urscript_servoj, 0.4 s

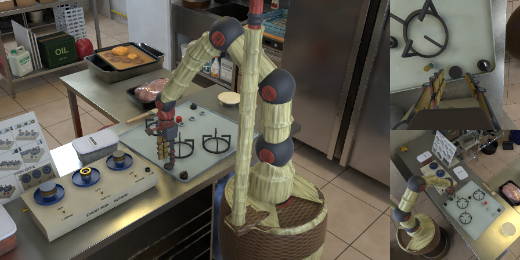R joints -21 5 40 102 0 33 108, 472 175 936, 0 0 -100, -100 -5 0, 56. Torso joints 254. Camera -733 832 1960, 70 -46 -54, -55 -84 1
servoj([-0.3751, 0.0893, 0.6926, 1.7763, 0.0042, 0.5759, 1.8933])
rq_move(146)
set_torso([0.254])

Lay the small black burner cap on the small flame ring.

servoj([-0.3711, 0.1226, 0.7154, 1.7647, 0.0034, 0.5335, 1.8900])
rq_move(191)
